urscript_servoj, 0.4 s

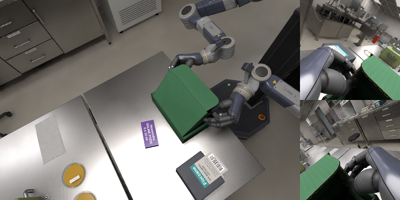R joints 32 61 -91 111 -17 -94 152, 574 -102 1020, 87 35 -35, 42 -90 14, 0, tips 17 41 124, 25 59 126, 5 54 125, -10 43 56, -22 42 51. L joints 34 63 -92 112 -15 -92 153, 575 106 1020, 86 -37 -35, -43 -89 -14, 1, tips 18 -40 124, 25 -57 126, 6 -53 125, -10 -43 56, -22 -42 51. Torso joints 529. Base. Camera 808 222 1617, -15 -43 -89, -85 51 -11
servoj([0.5627, 1.0635, -1.5822, 1.9387, -0.2982, -1.6382, 2.6474]) # right
rq_move(255) # right
set_thumb([0.017, 0.041, 0.124]) # right
set_index([0.025, 0.059, 0.126]) # right
set_middle([0.005, 0.054, 0.125]) # right
set_ring([-0.010, 0.043, 0.056]) # right
set_little([-0.022, 0.042, 0.051]) # right
servoj([0.5937, 1.1028, -1.6109, 1.9506, -0.2603, -1.6115, 2.6774]) # left
rq_move(253) # left
set_thumb([0.018, -0.040, 0.124]) # left
set_index([0.025, -0.057, 0.126]) # left
set_middle([0.006, -0.053, 0.125]) # left
set_ring([-0.010, -0.043, 0.056]) # left
set_little([-0.022, -0.042, 0.051]) # left
set_torso([0.529])
set_base([0.000, 0.000, 0.0000])

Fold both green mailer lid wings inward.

servoj([0.5623, 1.0648, -1.5818, 1.9332, -0.2736, -1.6168, 2.6349]) # right
set_thumb([0.013, 0.058, 0.118]) # right
set_index([0.022, 0.046, 0.122]) # right
set_middle([0.005, 0.045, 0.121]) # right
set_little([-0.021, 0.042, 0.051]) # right
servoj([0.5952, 1.0958, -1.6063, 1.9450, -0.2417, -1.5852, 2.6591]) # left
rq_move(255) # left
set_thumb([0.016, -0.055, 0.118]) # left
set_index([0.023, -0.048, 0.123]) # left
set_middle([0.005, -0.046, 0.122]) # left
set_ring([-0.011, -0.044, 0.055]) # left
